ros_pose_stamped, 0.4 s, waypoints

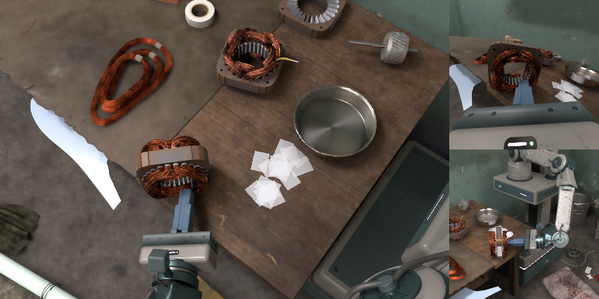R 492 333 47, 56 -81 -16, -77 -58 26, 0. Camera 276 497 782, 27 -34 -90, -78 -62 0
pose: {position: {x: 0.4915, y: 0.3325, z: 0.0469}, orientation: {x: 0.715, y: -0.261, z: 0.527, w: 0.377}}
gripper: {position: 0.0000}

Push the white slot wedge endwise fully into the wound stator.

pose: {position: {x: 0.4928, y: 0.3316, z: 0.0472}, orientation: {x: 0.716, y: -0.260, z: 0.528, w: 0.376}}
gripper: {position: 0.0032}
